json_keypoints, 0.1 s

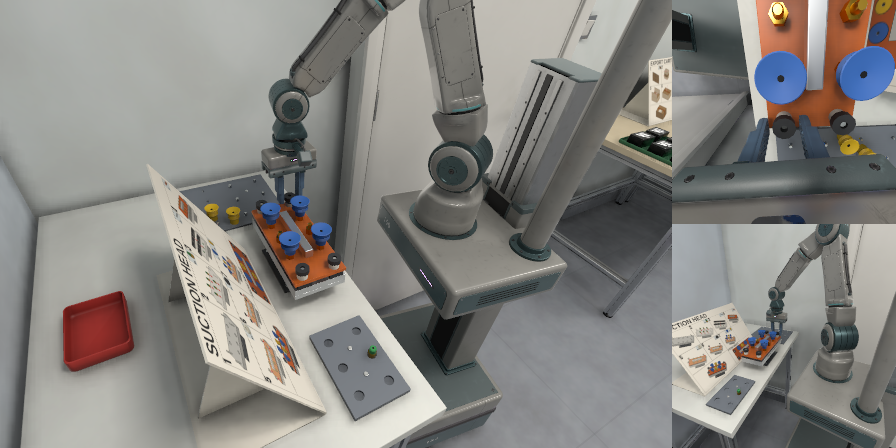R 413 -119 111, 0 0 -100, 98 19 0, 35. Base. Camera 586 590 621, -30 -72 -63, -94 33 7
{"arm": {"points": [413.0, -118.3, 231.0, 386.0, -123.9, 111.0, 440.0, -113.2, 111.0]}, "base": [0.0, 0.0, 0.000]}

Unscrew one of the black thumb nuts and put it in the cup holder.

{"arm": {"points": [413.1, -118.2, 231.0, 387.0, -109.6, 111.0, 439.1, -127.4, 111.0]}}
